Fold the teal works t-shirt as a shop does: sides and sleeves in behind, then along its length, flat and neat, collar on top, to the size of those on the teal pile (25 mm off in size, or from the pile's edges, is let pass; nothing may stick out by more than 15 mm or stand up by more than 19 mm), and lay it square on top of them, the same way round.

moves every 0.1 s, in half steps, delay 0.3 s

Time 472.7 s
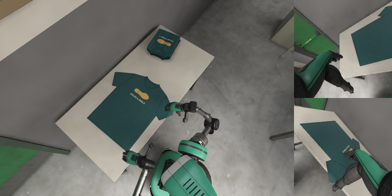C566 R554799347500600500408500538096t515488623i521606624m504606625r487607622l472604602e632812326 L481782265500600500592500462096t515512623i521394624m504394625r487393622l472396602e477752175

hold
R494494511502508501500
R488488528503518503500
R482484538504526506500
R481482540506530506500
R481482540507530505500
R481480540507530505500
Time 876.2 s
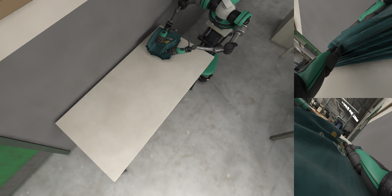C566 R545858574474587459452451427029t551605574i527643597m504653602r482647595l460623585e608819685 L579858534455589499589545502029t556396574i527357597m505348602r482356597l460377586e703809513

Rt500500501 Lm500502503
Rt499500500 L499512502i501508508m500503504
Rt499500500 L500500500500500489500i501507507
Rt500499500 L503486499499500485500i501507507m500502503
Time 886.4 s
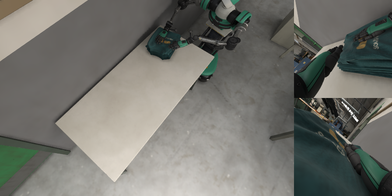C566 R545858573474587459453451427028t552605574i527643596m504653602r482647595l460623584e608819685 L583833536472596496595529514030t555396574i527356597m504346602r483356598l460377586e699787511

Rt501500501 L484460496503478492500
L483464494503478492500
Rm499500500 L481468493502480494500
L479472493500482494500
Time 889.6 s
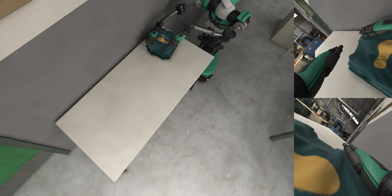C566 R516847561474586456456449426030t555604575i527643597m504654602r482647595l460623586e599816658 L576816533487599493587515547030t555396574i527356597m504346602r483356598l460377586e686777522

R501520498
R503516497
R506512496
R508510496
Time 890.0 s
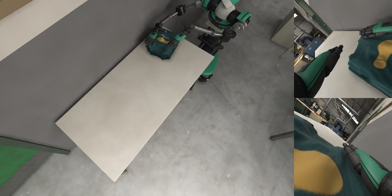C566 R516851560474586456456449426030t555604575i527643597m504654602r482647595l460623586e600817655 L576816533487599493587515547030t555396574i527356597m504346602r483356598l460377586e686777522

R510508497
R510508497
R510508497
R508508496
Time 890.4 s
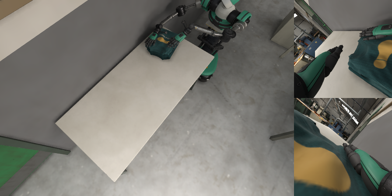C566 R517854559474586456456449426030t555604575i527643597m504654602r482647595l460623586e601819655 L576816533487599493587515547030t555396574i527356597m504346602r483356598l460377586e686777522

R508508496
R508508496
R507508498
R505508498
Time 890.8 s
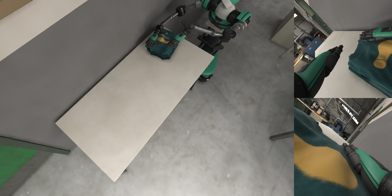C566 R519855558474586456456449426030t555604575i527643597m504654602r482647595l460623586e601819656 L576816533487599493587515547030t555396574i527356597m504346602r483356598l460377586e686777522

hold
Rr501499501
hold
Rt501500500r501499501
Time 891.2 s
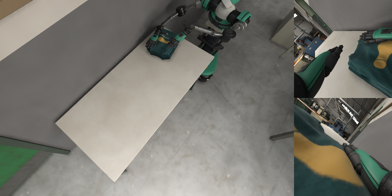C566 R520856558474586456456449426030t555604575i527643597m504654602r482647595l460623586e601820656 L576816533487599493587515547030t555396574i527356597m504346602r483356598l460377586e686777522

Rr500497502
R500504500r500498501
R500508500t501500500r500499501
R501510498
R501512498t502500500r500501500
R500512500t500500499
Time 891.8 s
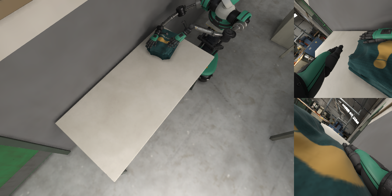C566 R520857558474586456456449426030t556604574i527643597m504654602r483644597l460623586e601820656 L576816533487599493587515547030t555396574i527356597m504346602r483356598l460377586e686777522

R501514498t501500500
R501516498t499500500
Rr500499501
R503516499
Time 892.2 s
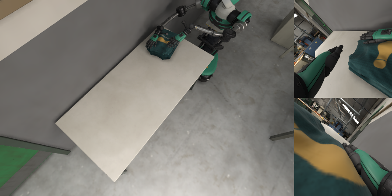C566 R519857558474586457456450426030t556604574i527643597m504654602r482646597l460623586e601820655 L576816534486599493587515547030t555396574i527356597m504346602r483356598l460377586e686777522

hold
R503518497497498501500t500500501
hold
hold
hold
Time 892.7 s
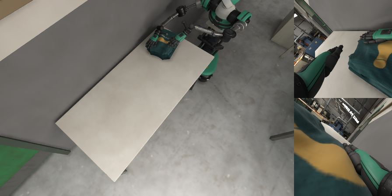C566 R519858558474587457455450426029t555604574i527643597m504654602r482645598l460623586e601820655 L576816534486599493587515547030t555396574i527356597m504346602r483356598l460377586e686777522

Rt501500500
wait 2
R501518498
Rt498501500
hold
Rr500500499
Rt499500501
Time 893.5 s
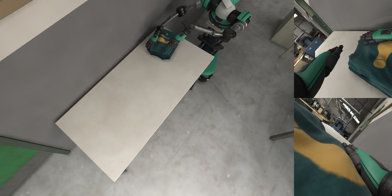C566 R519858558474587458456451425030t556604574i527643597m504654602r482645598l460623586e601820654 L576816534486599493587515547030t555396574i527356597m504346602r483356598l460377586e686777522

Rt500499501
hold
Rt499500500
Rt499500500r499500501
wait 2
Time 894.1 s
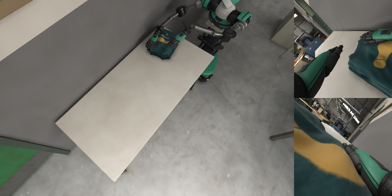C566 R519858558474587458456451425030t555604575i527643597m504654602r482645597l460623586e601820654 L576816534486599493587515547030t555396574i527356597m504346602r483356598l460377586e686777522

Rt501500500r500499501
hold
Rt502500500
Rr501500500
hold
Rt501499500 L496506501
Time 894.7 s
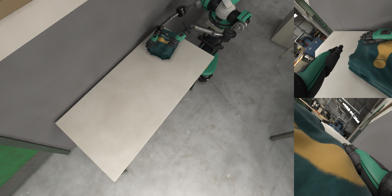C566 R519858558474587458456451425030t556604574i527643597m504654602r482645598l460623586e601820654 L576816534486599493587515547030t555396574i527356597m504346602r483356598l460377586e686777522

L485520505497496503500
Rt500499500 L475538510495492507500
Rt501500500 L469548514494488511500
Rt501500500 L468550512491488512500e478518526
Rt501500500 L471552511491488512500e477518528
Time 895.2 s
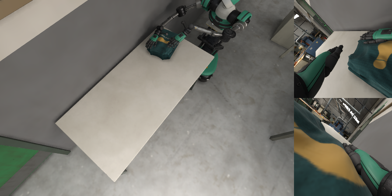C566 R519858558474587458456451425030t555604574i527643597m504654602r483645597l460623586e601820654 L574819535484598491585518549030t555396574i527356597m504346602r483356598l460377586e684779524

Rt499500500 L471552509491488514500e477526528
L471554509491488514500e479544529
L474556508491488514500e480560531
L475558504489490513500e483568534
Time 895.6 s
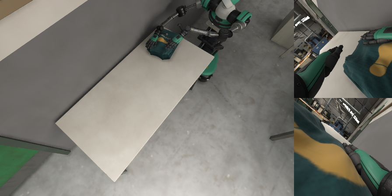C566 R519858558474587458456451425030t556604574i527643597m504654602r483645597l460623586e601820654 L568830537477596483578529555030t555396574i527356597m504346602r483356598l460377586e679784530

L474558501488490515500e488568538
L477556498488490515500e490562541
L482552498489492513500e493552538
L491542497490494509500
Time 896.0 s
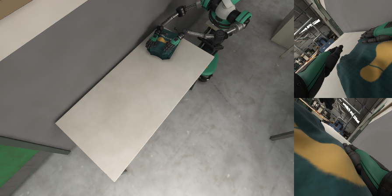C566 R519858558474587458456451425029t555604574i527643597m504654602r483645597l460623586e601820654 L563841537469591474570541559030t555396574i527356597m504346602r483356598l460377586e676797537

L496532499494496506500
L499524496496498505500
Rt501499501 L502524494
L505520493
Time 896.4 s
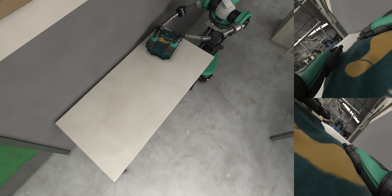C566 R519858558474587458455451425030t555604574i527643597m504654602r483645597l460623586e601820654 L560849537464587466564549559030t555396574i527356597m504346602r483356598l460377586e674805543

Rr499500500 L504516495
L503514497500500500500e508518496
Rt501500500 L503514497t501500500e508520496
L504512495
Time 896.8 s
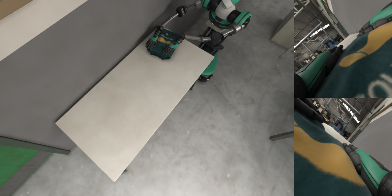C566 R519858558474587458455451425030t555604575i527643597m504654602r482645597l460623586e601820654 L562853536463586465563551559030t555396574i527356597m504346602r483356598l460377586e675807542

Rt501500499 L504508495
L501508496
Rt499500500r501500501 L499506497
Lt499500500
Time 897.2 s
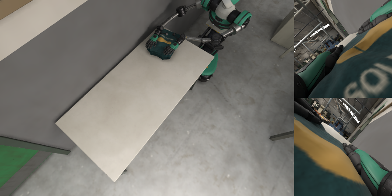C566 R519858558474587458456451425030t556604574i527643597m504654602r482645597l460623586e601820654 L563855535463586465563551559030t557396574i527356597m504346602r483356598l460377586e677809541

Rt499500500
Rt498500500
Rt498501500 L496508499t499500500
Rt497501500r500499500 L496512499
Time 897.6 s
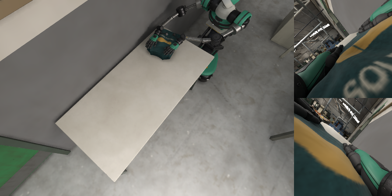C566 R519858558474587458455451425029t554604574i527643597m504654602r482645598l460623586e601820654 L563855535463586465563551559030t556396574i527356597m504346602r483356598l460377586e677810541

Rr500500499 L498514499
Rt499500500 L498514499t500500501i500500499
Rr500502497 L498514499
Rt500500501r500500499 L496516499i500500499
Rt499500500r500500498 L497516497i500500499
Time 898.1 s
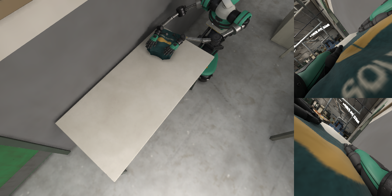C566 R519858558474587458456450425028t551605574i527643597m504654602r483644600l460623586e601820654 L563856535463586465563551559030t555396574i527356597m504346602r483356598l460377586e677810542

Rt500500501r500501497 L499516497i500500498
Rt501500500r499504492 L499518496i500500498
Rt501500500r500501496 Li500500497
Rr500503492 L497518497i501499496
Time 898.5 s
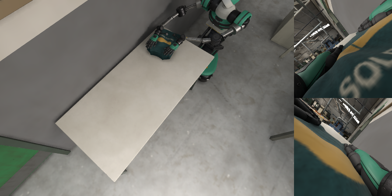C566 R519858558474587458456450425028t550605574i527643597m504654602r483642601l460623586e601820654 L563856535463586466563551559029t556396574i526358599m504346602r483356598l460377586e677810542

Rr500501499 L497520497i501496492
Rt500499500
Rr500502500 Li500498499
Rr500499503 Li500499501
